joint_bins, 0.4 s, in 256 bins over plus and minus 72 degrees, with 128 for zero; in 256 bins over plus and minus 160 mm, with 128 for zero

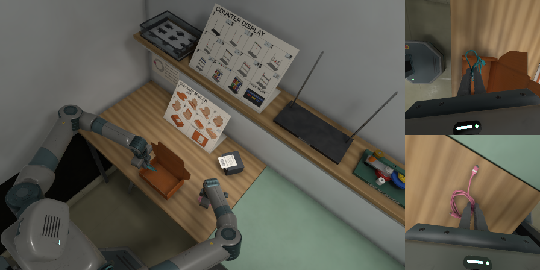R joints 83 27 -113 78 89 -63 -55, 673 -186 835, 0 0 -100, -95 -31 0, 10. L joints 82 40 -95 112 73 -82 -4, 578 190 947, 12 2 -99, 97 22 12, 8. Torso joints 792. Base. Camera 145 -397 2308, 49 30 -82, 64 -76 11

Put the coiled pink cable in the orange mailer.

128 128 128 128 128 128 128 18 127 111 127 119 126 129 120 13 128 128 128 128
